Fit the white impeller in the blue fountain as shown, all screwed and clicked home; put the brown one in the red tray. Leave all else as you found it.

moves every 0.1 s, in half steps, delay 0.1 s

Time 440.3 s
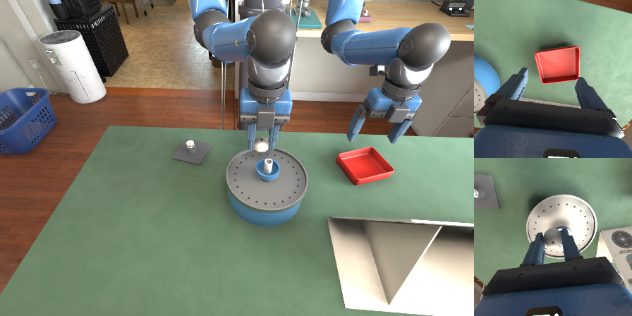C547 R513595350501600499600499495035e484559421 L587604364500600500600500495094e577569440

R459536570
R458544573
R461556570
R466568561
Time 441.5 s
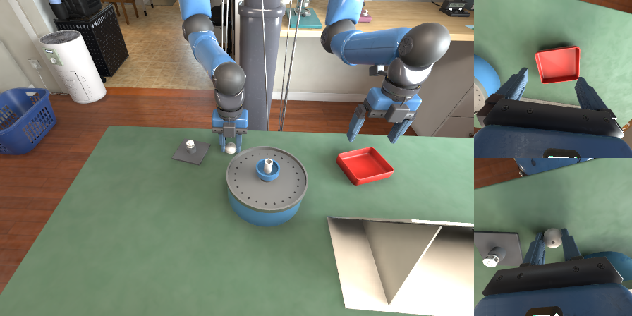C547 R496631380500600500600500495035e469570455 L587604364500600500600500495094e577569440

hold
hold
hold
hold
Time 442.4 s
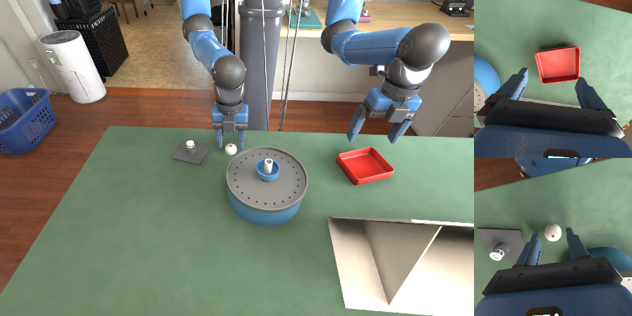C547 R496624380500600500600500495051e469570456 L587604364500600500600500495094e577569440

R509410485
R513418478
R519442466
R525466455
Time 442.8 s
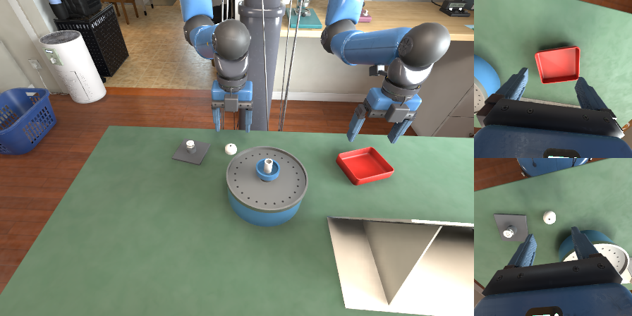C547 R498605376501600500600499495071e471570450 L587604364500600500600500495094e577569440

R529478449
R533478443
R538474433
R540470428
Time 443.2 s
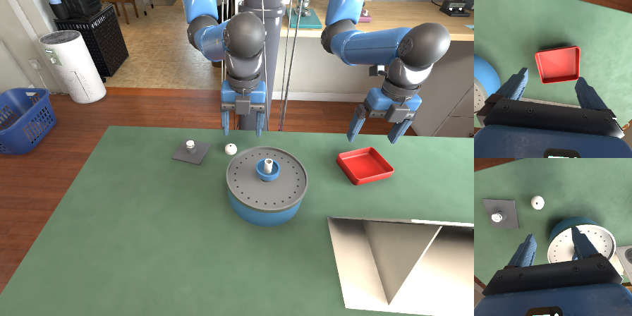C547 R505600364500600500600500495071e477567437 L587604364500600500600500495094e577569440

R538470433
R533474443
R533484443
R534496441
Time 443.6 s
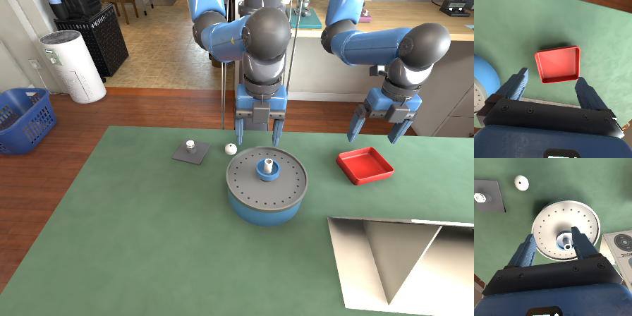C547 R513594350500600501600500495071e483560422 L587604364500600500600500495094e577569440

R529504449
R520508464
R510506481
hold
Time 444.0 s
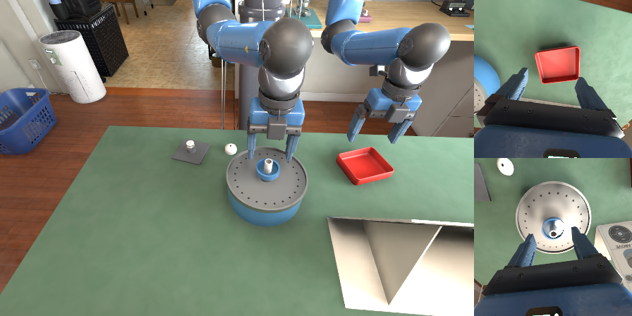C547 R519596340500600501600500495071e488553413 L587604364500600500600500495094e577569440

hold
hold
hold
hold
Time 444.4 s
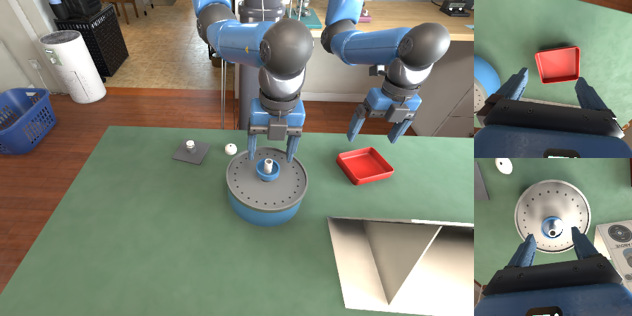C547 R519596340500600500600500495071e488553412 L587604364500600500600500495094e577569440

R500526500
R498550501
R499554503
R500542500
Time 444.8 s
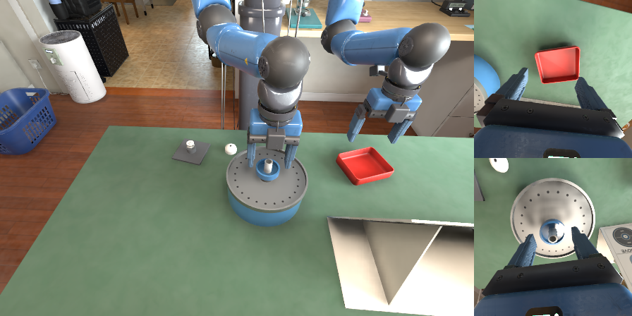C547 R519603340500600500600500495071e488554413 L587604364500600500600500495094e577569440

R501524502
hold
hold
R500498500498500501460
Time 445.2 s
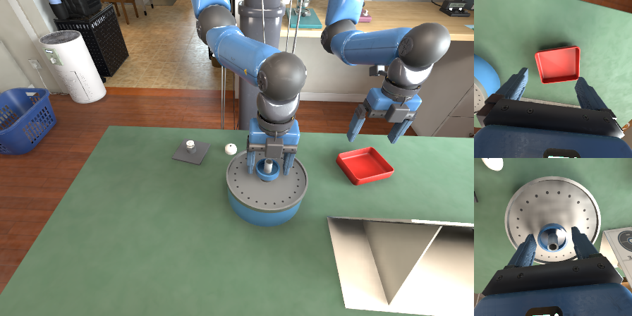C547 R519607340500600500600500495071e487554414 L587604364500600500600500495094e577569440

R498498501500500500460
R498500501500500500460
R500500500
R500500500500500500460
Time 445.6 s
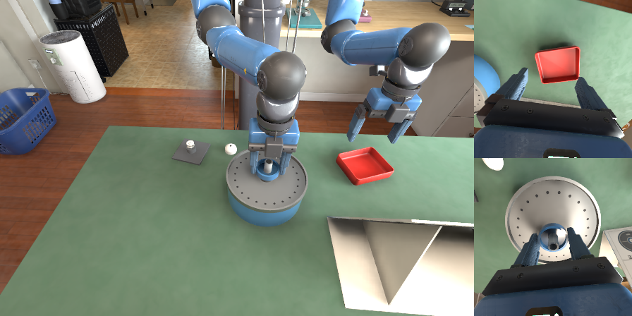C547 R518607340500600500600500495055e487554414 L587604364500600500600500495094e577569440

R500500500500500500490
R500500500500500500490
R500500500500500500490
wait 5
R500482500
R500464500
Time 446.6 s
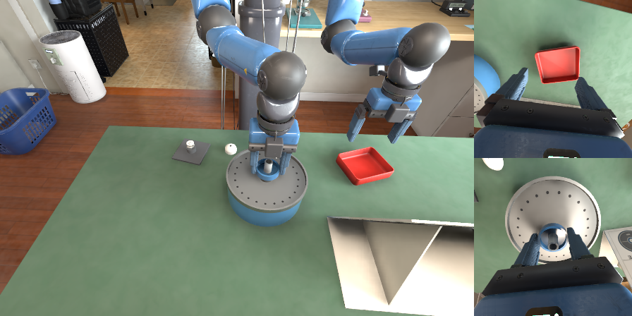C547 R518606340500600500600500495055e487554414 L587604364500600500600500495094e577569440

R500452500
R502448504
R507458523
R514476546
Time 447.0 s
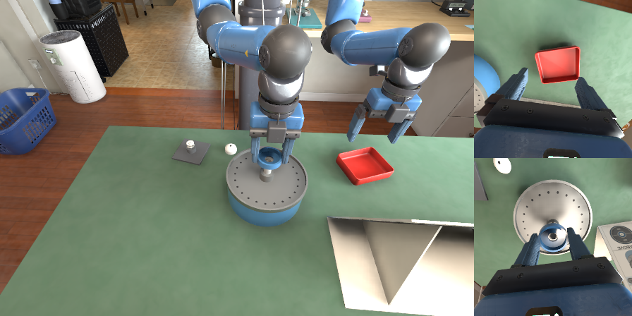C547 R519596342500600500600500495055e488554414 L587604364500600500600500495094e577569440

R522496571
R530512589
R532526595
R531534593
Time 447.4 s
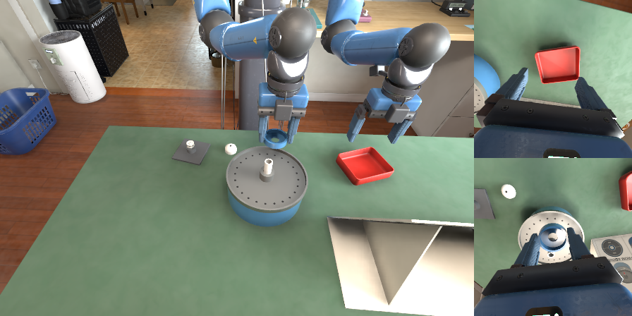C547 R525598360500600499600500495055e487561427 L587604364500600500600500495094e577569440

R528548586
R524564575
R518580555
R512590540
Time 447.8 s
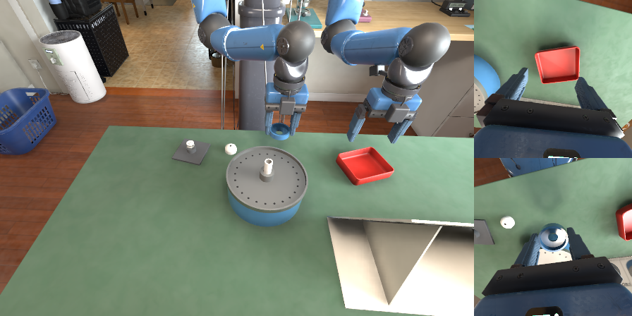C547 R530609375500600500600500495055e484566437 L587604364500600500600500495094e577569440

R509586529
R506576521
R505558511
R502540504500500500516
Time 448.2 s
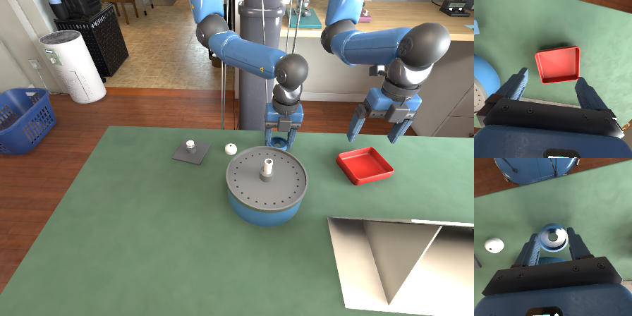C547 R532627381500600500600500495055e482567443 L587604364500600500600500495094e577569440

R500520500
hold
hold
hold
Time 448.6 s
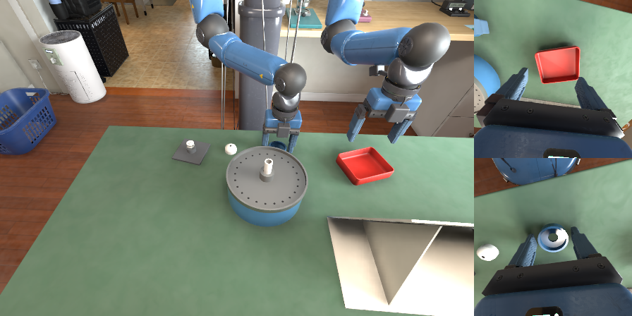C547 R532631381500600500600500495071e482567443 L587604364500600500600500495094e577569440

hold
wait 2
R500472500
R500440500500500500480
R499414498
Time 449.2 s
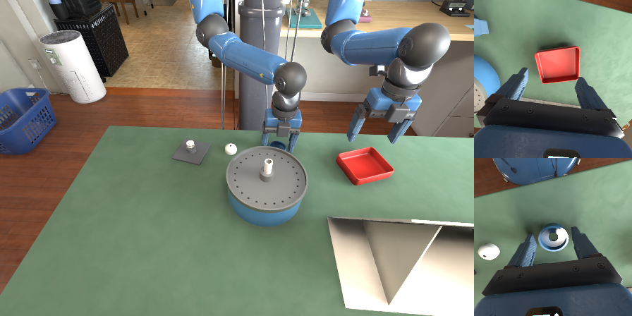C547 R532626381500600500600500495071e482567443 L587604364500600500600500495094e577569440

R498400494
R494398485
R491408473
R487434458
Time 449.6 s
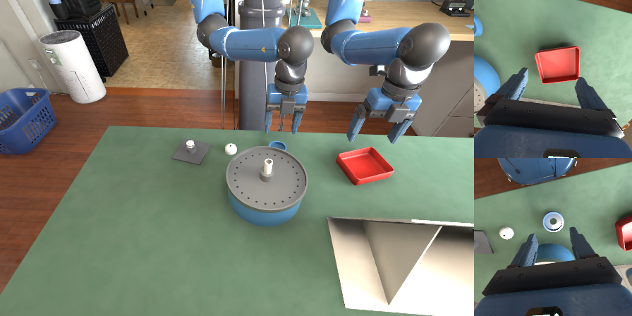C547 R531605379500600500600500495051e484566439 L587604364500600500600500495094e577569440

R481462443
R477474427
R473474418
R475476422
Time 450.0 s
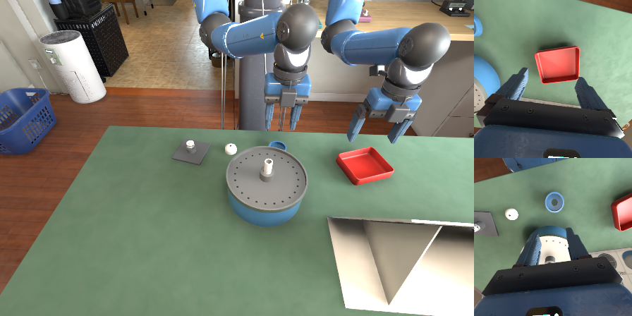C547 R527598367500600500600500495051e486563431 L587604364500600500600500495094e577569440

R476480430
R477486427
R476496424
R478508435
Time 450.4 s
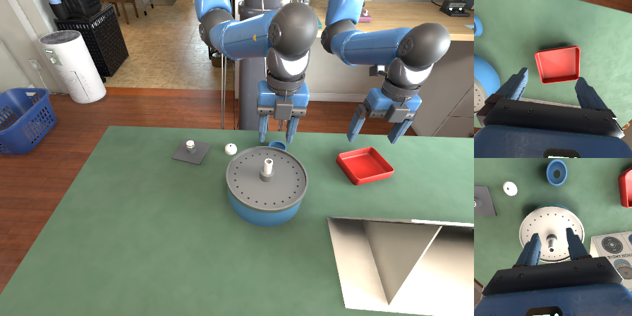C547 R521593348500600501600500495051e488555416 L587604364500600500600500495094e577569440

R485516458
R494512481
R498502494
hold
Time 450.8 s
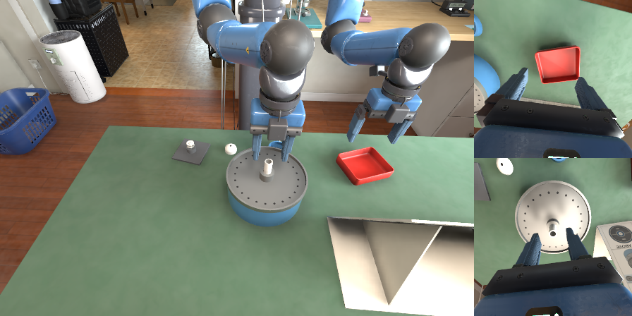C547 R519596340500600501600500495051e488553412 L587604364500600500600500495094e577569440

hold
hold
hold
R500520500
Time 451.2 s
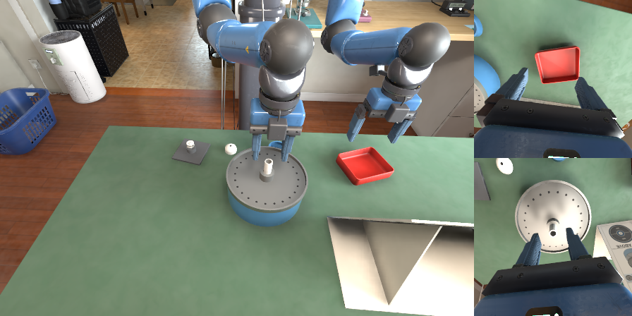C547 R518596340500600500600500495051e488553412 L587604364500600500600500495094e577569440

R500540500
R500554500
R500560500
R500552500
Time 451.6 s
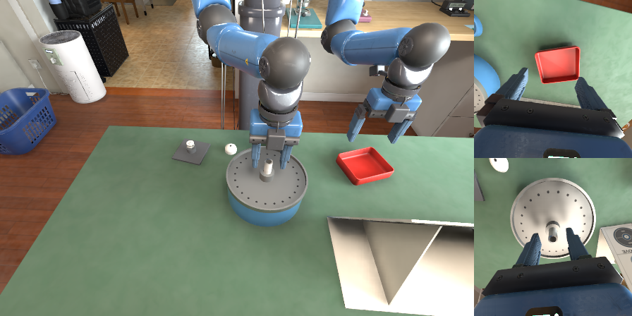C547 R519603340500600500600500495051e488554413 L587604364500600500600500495094e577569440

R500536500
R500516500
R501504502
hold
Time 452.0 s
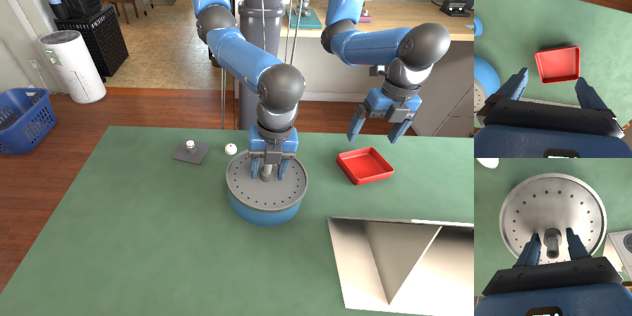C547 R518612340500600500600500495051e488554414 L587604364500600500600500495094e577569440

R500500500499500498460
R500500500499500498460
R500498500500500500460
hold
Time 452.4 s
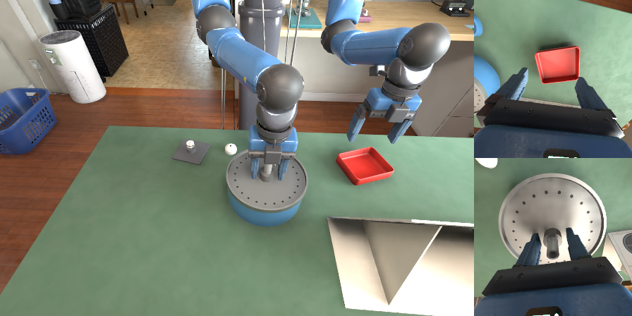C547 R519612340500600500600500495051e487554414 L587604364500600500600500495094e577569440

R500500500500500500460
R501500502500500500466
hold
hold
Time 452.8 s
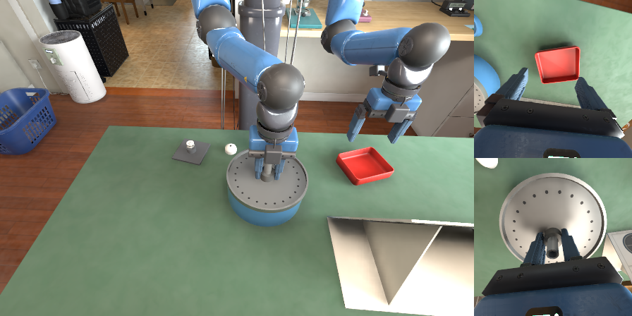C547 R519612340500600500600500495033e487554414 L587604364500600500600500495094e577569440

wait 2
R500480500
R500460500
R500442500
R498430501
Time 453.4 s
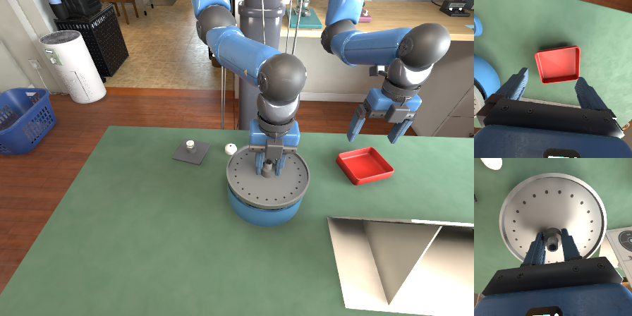C547 R519606340500600500600500495033e487554414 L587604364500600500600500495094e577569440

R498428501
R496436500
R477454496
R451472492
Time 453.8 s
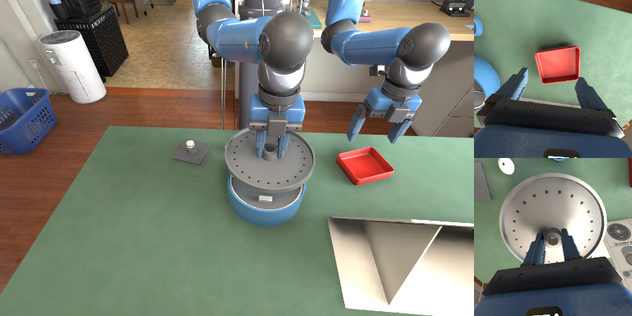C547 R516591340500600500600500495033e487553412 L587604364500600500600500495094e577569440

R425490490
R404498487
R395500486
R395502486
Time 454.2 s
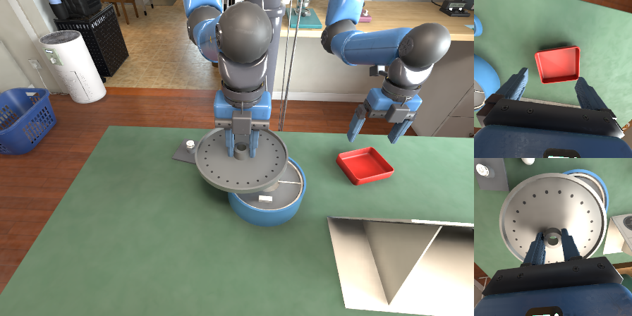C547 R500590337501600500600499495033e482554411 L587604364500600500600500495094e577569440

R402518486
R408536486
R413552488
R422564488
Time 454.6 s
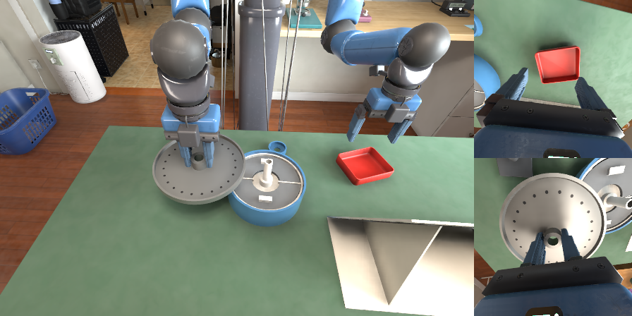C547 R478596334501600500600499495033e472555411 L587604364500600500600500495094e577569440

R441578492
R461590494
R480594499
R494588500
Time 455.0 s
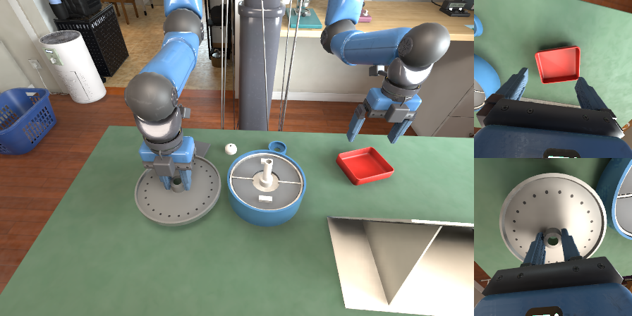C547 R466617332500600500600500495033e467556412 L586604364500600500600500495094e577569440

R500568500
R502544499498500501517
R503520501
R503504501
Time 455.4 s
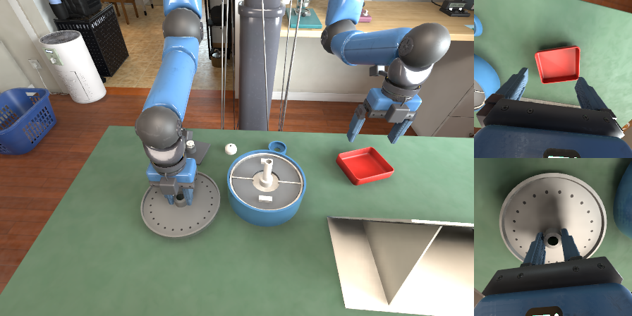C547 R466628332500600500600500495033e467555411 L587604364500600500600500495094e577569440

hold
hold
hold
R500500500
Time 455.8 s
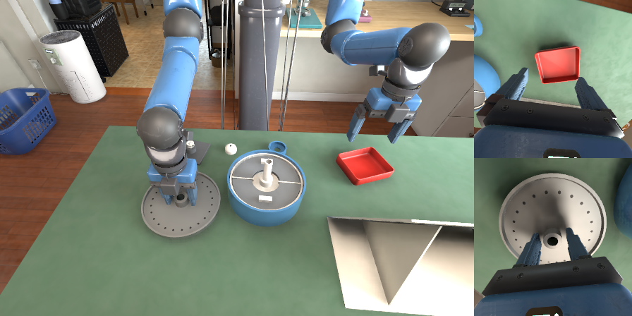C547 R466628332500600500600500495050e467556411 L587604364500600500600500495094e577569440

hold
hold
R500474500
R503450501500500500497
R521444504
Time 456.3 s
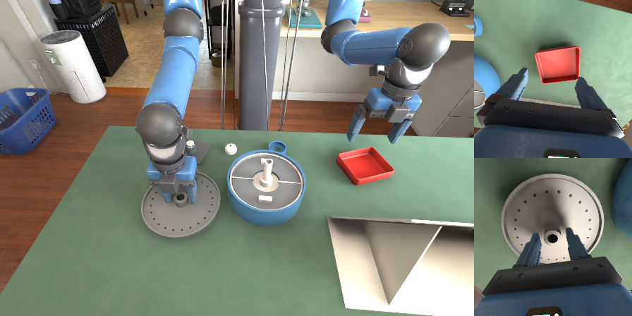C547 R466624332500600499600500495050e467556412 L587604364500600500600500495094e577569440

R542444509
R565440511
R582436512
R590436513
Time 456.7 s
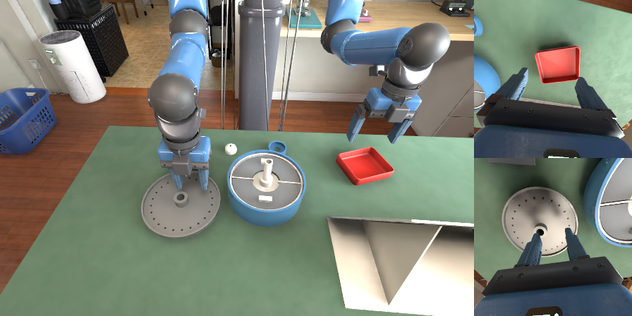C547 R477611334500600499600500495047e470557414 L587604364500600500600500495094e577569440

R592440514
R594444514
R597450515
R599468516
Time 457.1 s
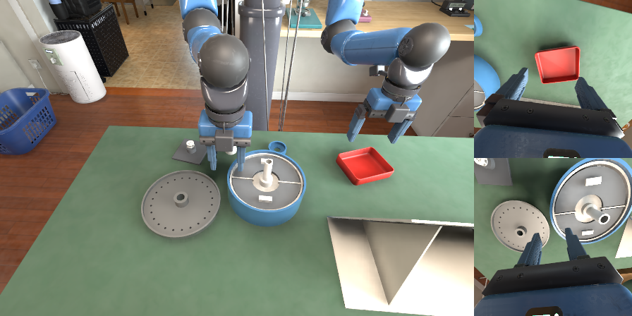C547 R498598337500600499600500495047e478556414 L587604364500600500600500495094e577569440

R598484514
R578496512
R553502509
R526504505
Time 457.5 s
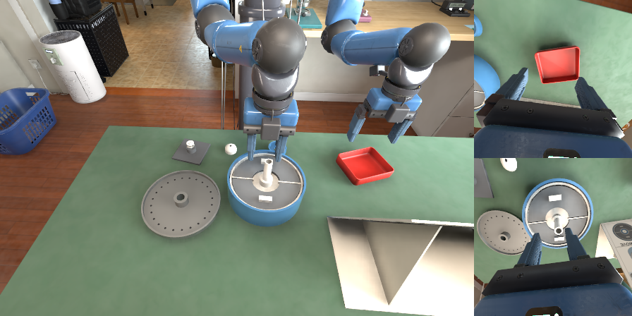C547 R518595340499600500600501495047e488553412 L587604364500600500600500495094e577569440

hold
hold
hold
hold
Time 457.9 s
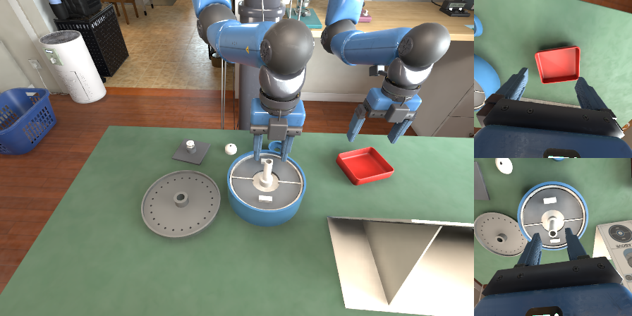C547 R519596340500600500600500495047e488553412 L586604364500600500600500495094e577569440

hold
R500524500
R500550500
R498570501
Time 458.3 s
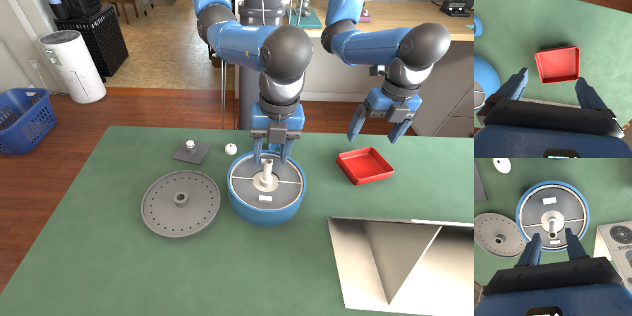C547 R519599340500600500600500495047e488554413 L587604364500600500600500495094e577569440

R499574498
R499564498
R500546500
R501524502
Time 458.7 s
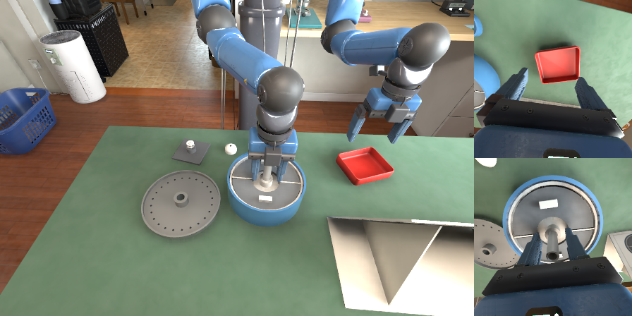C547 R519614340500600500600500495047e488554413 L587604364500600500600500495094e577569440

hold
hold
R498498501500500500460
R498498501500500500460
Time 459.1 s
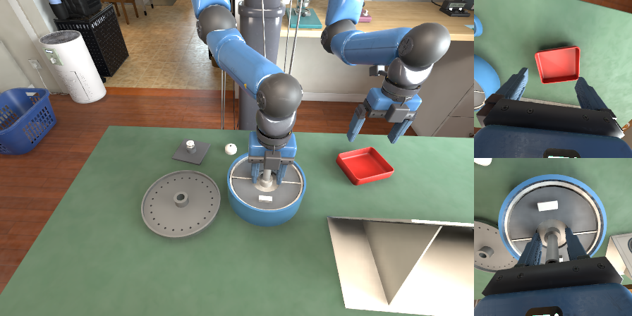C547 R519616340500600500600500495047e487554414 L587604364500600500600500495094e577569440

R500500500500500500460
R500500500
R500498500500500500464
R500498500
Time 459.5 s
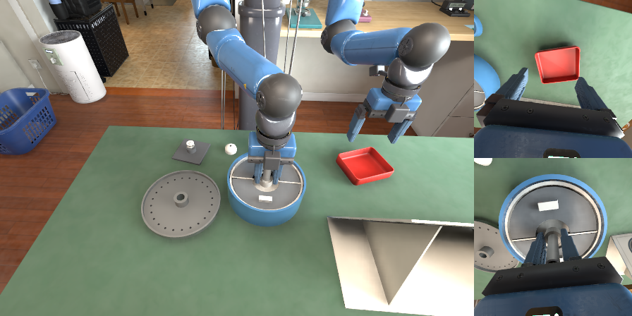C547 R518616340500600500600500495031e487554414 L587604364500600500600500495094e577569440

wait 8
R500496500
hold
hold
hold
R501476502
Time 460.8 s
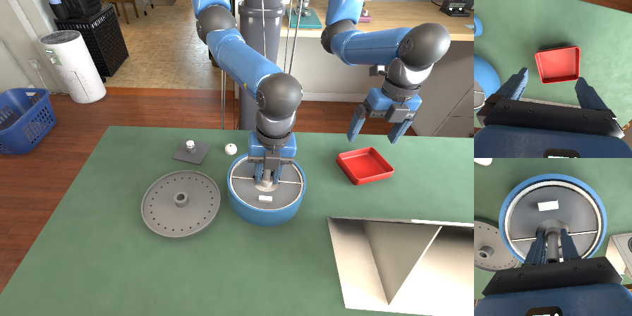C547 R518616340500600500600500495031e487554414 L587604364500600500600500495094e577569440

R501450502
R500432500
R500424500
R500420500
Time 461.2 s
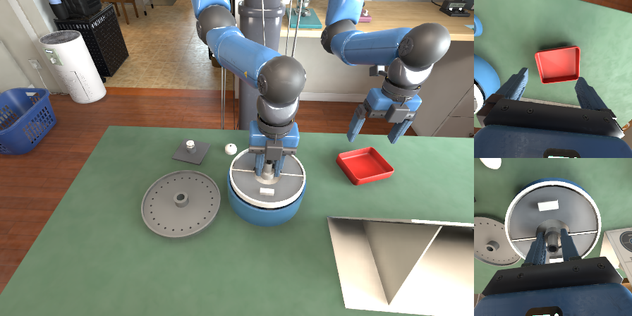C547 R519605340500600500600500495031e488554413 L587604364500600500600500495094e577569440

R496426500
R473450498
R447472498
R422488499
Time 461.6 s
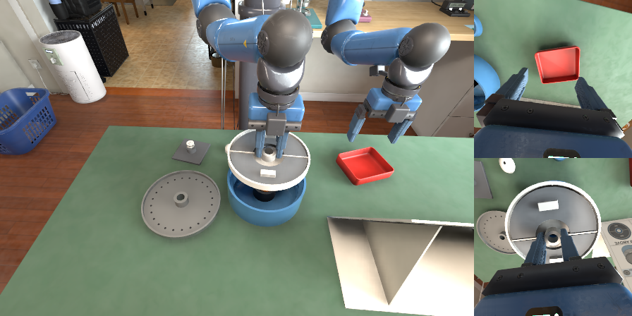C547 R516592340500600499600500495031e487553412 L587604364500600500600500495094e577569440

R403496500
R395504506
R395510508
R399518513
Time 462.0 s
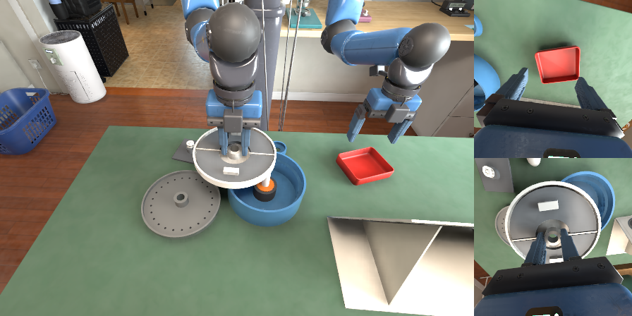C547 R493591340500600500600500495031e476558415 L586604364500600500600500495094e577569440

R405526517
R407534520
R406540523
R405540527
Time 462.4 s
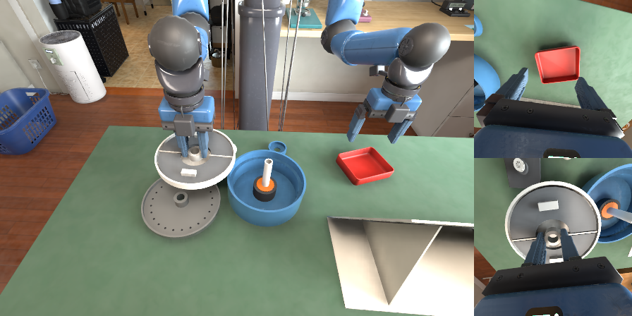C547 R475597343500600500600500495031e470561420 L587604364500600500600500495094e577569440

R407538531500500500500
R409538537
R411538540
R412538544
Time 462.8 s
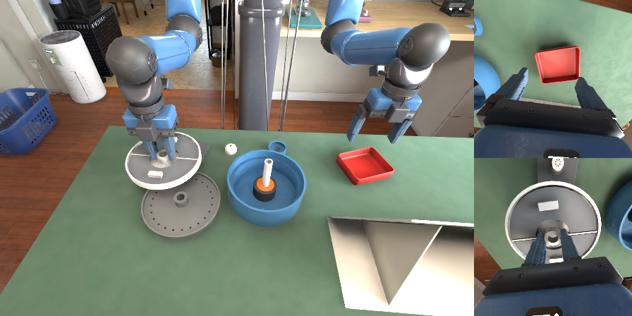C547 R454606350501600500600499495031e463564428 L587604364500600500600500495094e577569440

R415538545
R420540547
R426542547
R446544537
